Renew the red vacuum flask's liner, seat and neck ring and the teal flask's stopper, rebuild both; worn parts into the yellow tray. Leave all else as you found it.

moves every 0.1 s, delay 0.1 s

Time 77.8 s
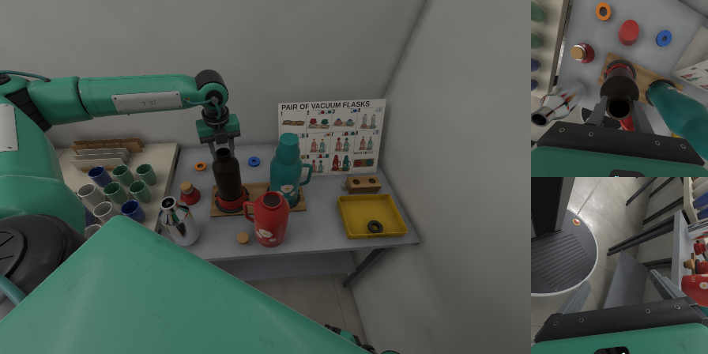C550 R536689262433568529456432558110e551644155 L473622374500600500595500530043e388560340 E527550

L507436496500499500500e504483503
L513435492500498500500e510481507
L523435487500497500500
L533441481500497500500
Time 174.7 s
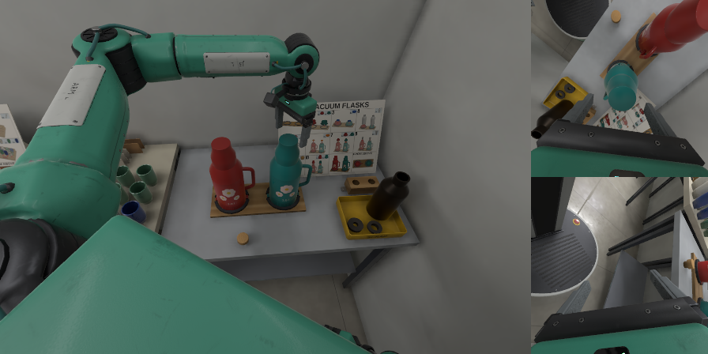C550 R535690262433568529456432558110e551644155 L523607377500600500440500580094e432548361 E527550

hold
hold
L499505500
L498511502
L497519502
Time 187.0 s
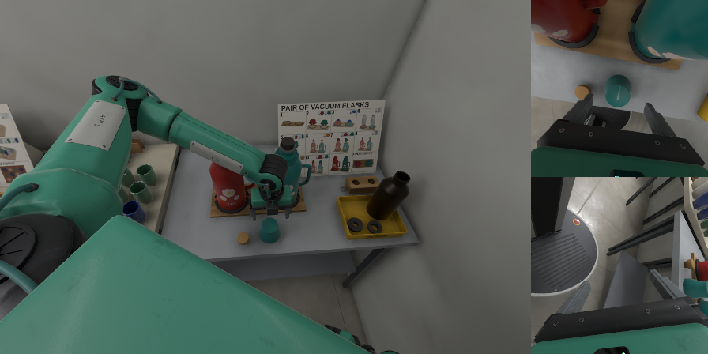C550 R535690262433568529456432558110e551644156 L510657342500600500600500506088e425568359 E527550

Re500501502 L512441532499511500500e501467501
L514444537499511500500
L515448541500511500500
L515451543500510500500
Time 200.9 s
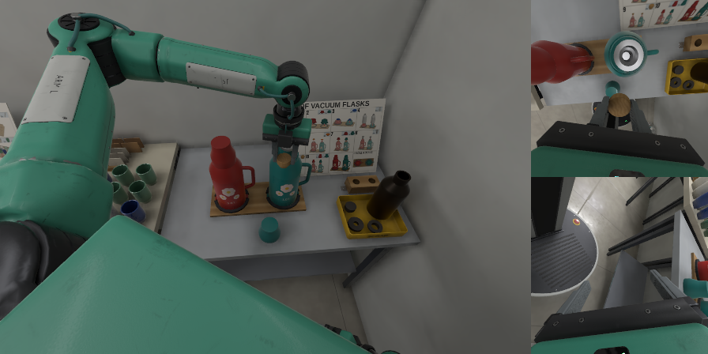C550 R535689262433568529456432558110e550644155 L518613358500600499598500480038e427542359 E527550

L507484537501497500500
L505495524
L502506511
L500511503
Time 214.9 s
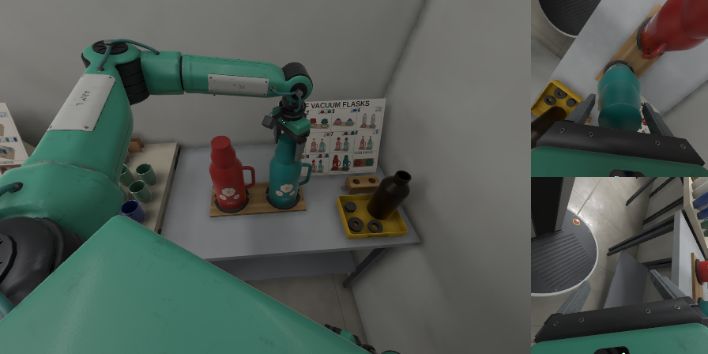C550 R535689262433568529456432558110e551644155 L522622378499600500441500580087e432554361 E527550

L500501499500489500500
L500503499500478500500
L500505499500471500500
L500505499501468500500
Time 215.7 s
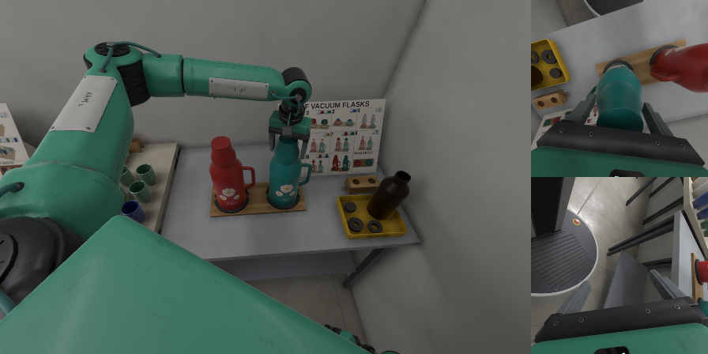C550 R535690262433568529456432558110e551644155 L522625378500600500405500531087e433555361 E527550

L500499499501453500500
L500499498500457500500
L500499499500466500500
L500499499500477500500
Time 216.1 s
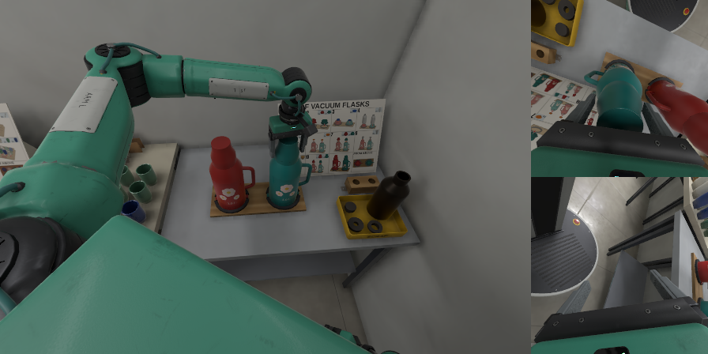C550 R535690262433568529456432558110e551644155 L522625378500600500403500474087e432556361 E527550

L500499499501488500500e500498500
L500499499501496500460
L500499499500500500460
L500500498500501500460
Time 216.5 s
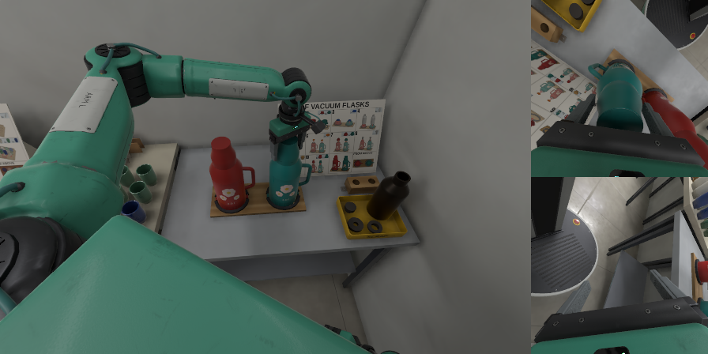C550 R535690262433568529456432558110e551644155 L522625378500600500415500447079e432555361 E527550

L500500498500500500490
L500500498500502500490
L500500499499514500490
L500500499499528500500
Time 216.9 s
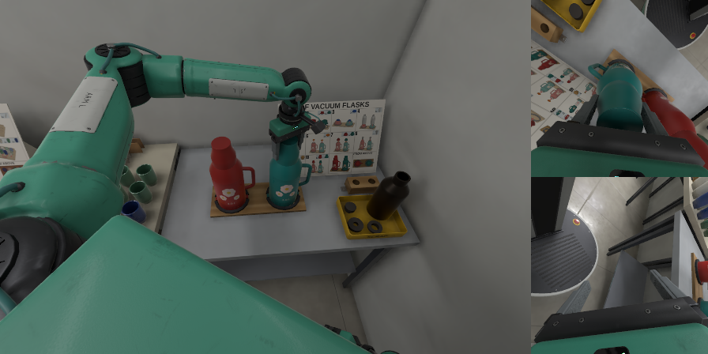C550 R535690262433568529456432558110e551644155 L522625378500600500415500448075e432556361 E527550

L500500498500539500500
L500500498500545500500e500500500
L500500499499544500500
L500500499499538500500
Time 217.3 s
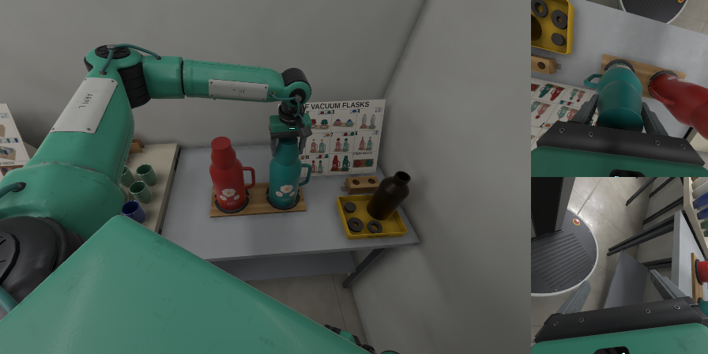C550 R535690262433568529456432558110e551644155 L522625378500600501400500497075e432556361 E527550

L500500498499531500500
L500500498500526500500
L500500499500524500500
L500500499499522500500
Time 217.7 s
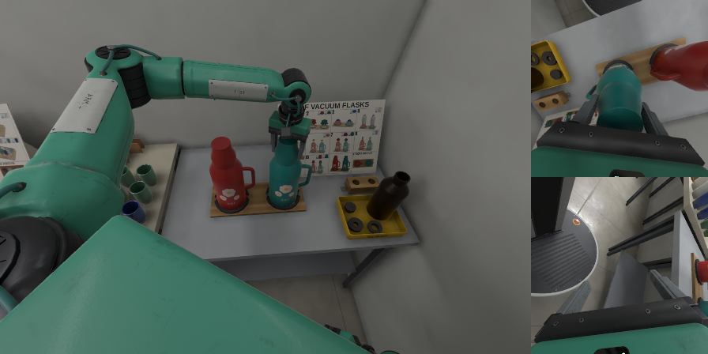C550 R535690262433568529456432558110e551644155 L522625378500600500409500542075e432556361 E527550

L500499499499517500500e501497500
L500499499500500500500
hold
hold
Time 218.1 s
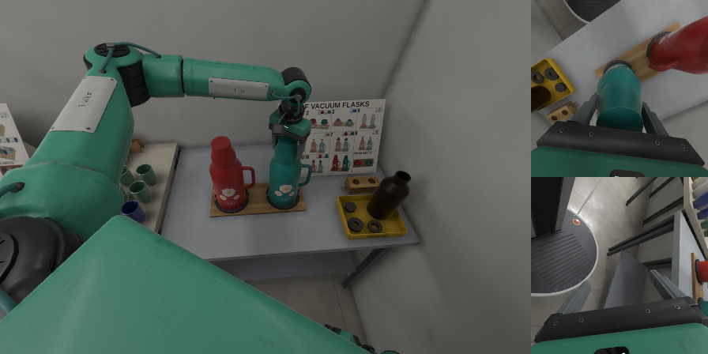C550 R535690262433568529456432558110e551644155 L522625378500600500417500556076e432555361 E527550

hold
hold
L500499499501500500518
hold
hold
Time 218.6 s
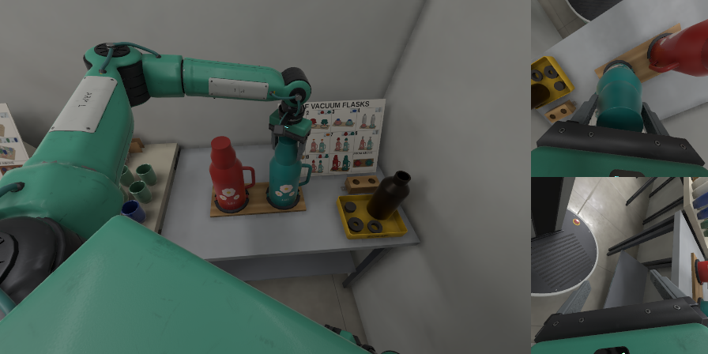C550 R535690262433568529456432558110e551644155 L522625378500600500417500555088e432555361 E527550

hold
hold
L500490499
L500477499
L500464499
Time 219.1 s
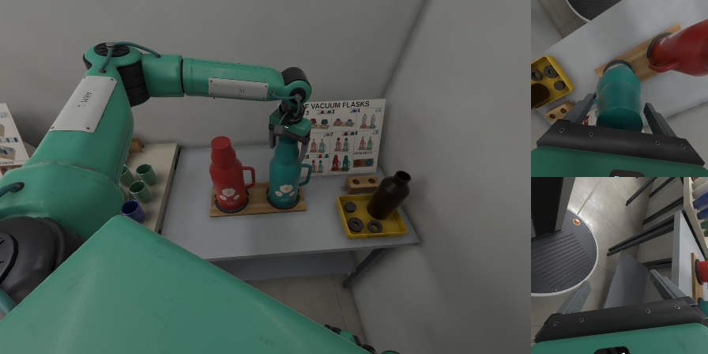C550 R535690262433568529456432558110e551644155 L522624378500600500417500555094e432555361 E527550

L500456498
L498452494
L494451487499500500506
L488456477
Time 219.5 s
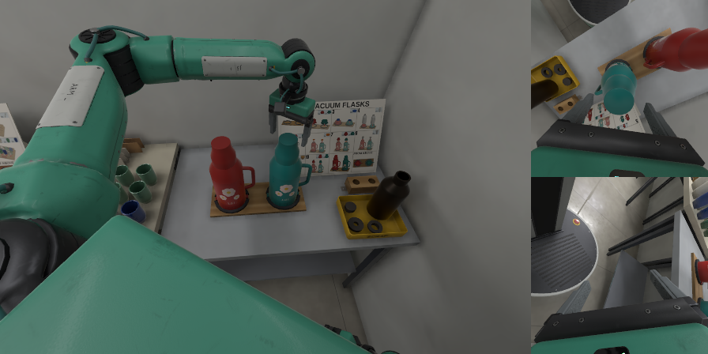C550 R535690262433568529456432558110e551644155 L522607377500600501417500555094e431548360 E527550

L481463468
L480475468
L485485475
L492495486
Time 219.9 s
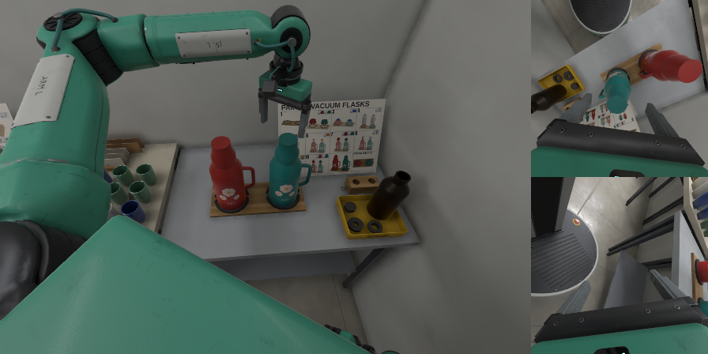C550 R535690262433568529456432558110e551644155 L515592367500600500417500555100e423542358 E527550

L498499494500500501500
hold
hold
hold
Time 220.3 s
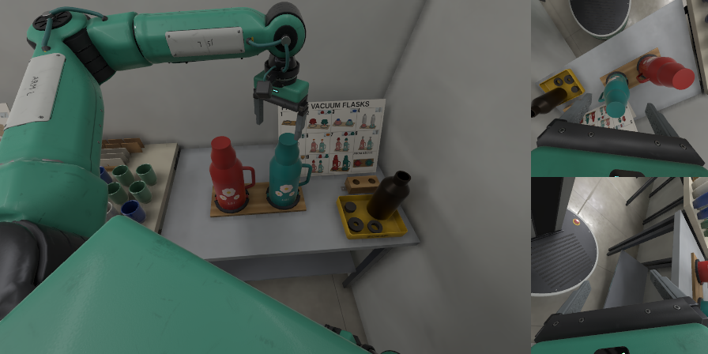C550 R535690262433568529456432558110e551644155 L513591363500600500417500555100e421542357 E527550

hold
hold
L499499498
hold
hold
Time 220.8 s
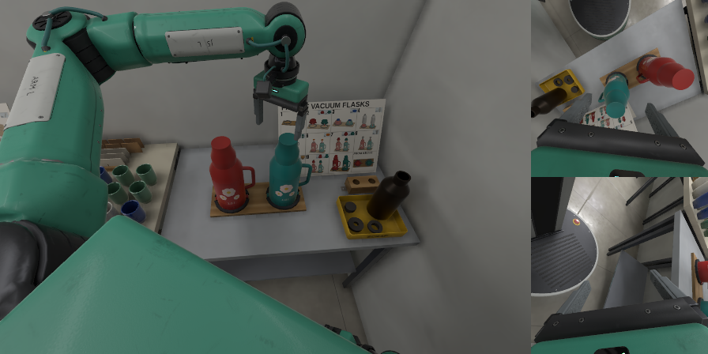C550 R535690262433568529456432558110e551644155 L513591363500600500417500555100e421542357 E527550

hold
hold
hold
hold
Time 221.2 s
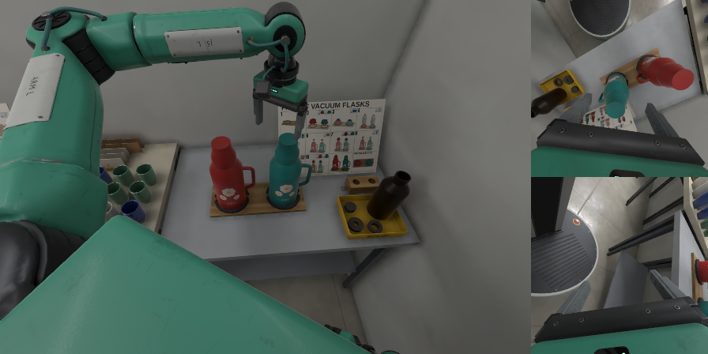C550 R535690262433568529456432558110e551644155 L513591363500600500417500555100e421542357 E527550

hold
hold
hold
hold
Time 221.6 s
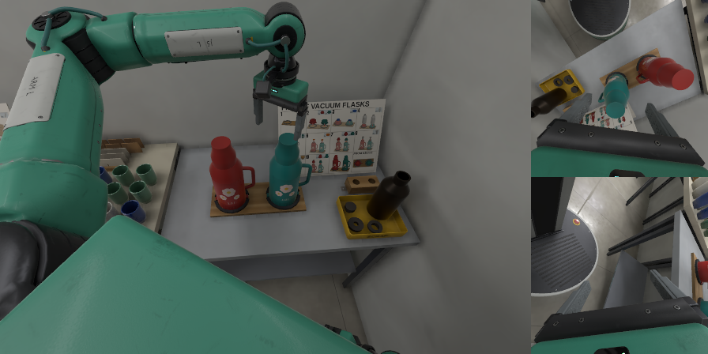C550 R535690262433568529456432558110e551644155 L513591363500600500417500555100e421542357 E527550

done
